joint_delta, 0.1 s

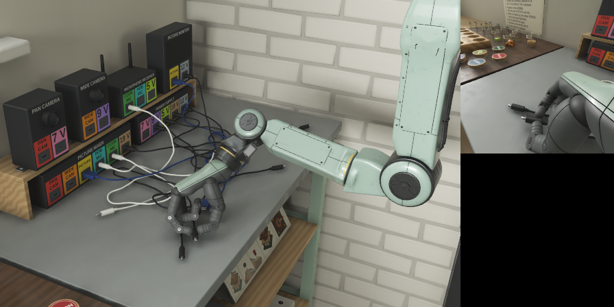R joints 3 -9 109 43 -79 -21, 436 165 12, -25 46 -85, 88 48 0, 0, tips 22 41 129, 25 67 131, 8 53 81, -14 50 72. Torso joints 693. Base. Camera -47 1004 707, 39 -80 -46, -90 -45 2

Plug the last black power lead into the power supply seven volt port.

R504500519499483511501t500502499i500498499m500500500r500500501 B500500500
